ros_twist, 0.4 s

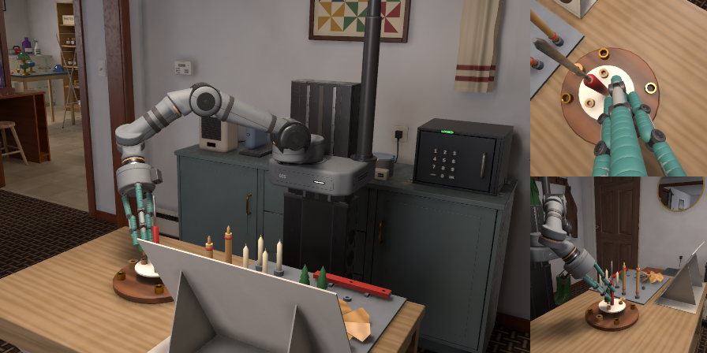R 668 -161 123, 40 49 -78, 92 -26 31, 27. Base. Camera 1651 778 675, -83 -48 -27, -51 86 2

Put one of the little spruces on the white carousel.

twist: {linear: {x: 0.006, y: 0.002, z: -0.029}, angular: {x: 0.00, y: 0.02, z: -0.02}}
gripper: {position: 0.015}
cmd_vel: {linear: {x: 0.000, y: 0.000}, angular: {z: 0.000}}
